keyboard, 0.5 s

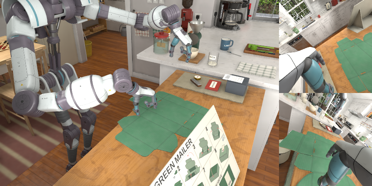R 24 666 923, 8 100 0, 88 -7 47, 55, tips 21 8 153, 22 111 155, 8 55 93. L 229 490 1199, -11 99 5, -82 -12 56, 55, tips 22 -5 153, 22 -107 154, 9 -55 93. Base. Camera 725, -1 52 85, 100 2 0

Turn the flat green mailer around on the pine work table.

R> a33 r6 s37 i1 e14 l3 x7 thumb 0 1 0 index -1 0 0 middle 0 -1 0 L> d54 f43 s89 k7 e3 l8 x4 thumb 0 -3 0 index 0 -1 0
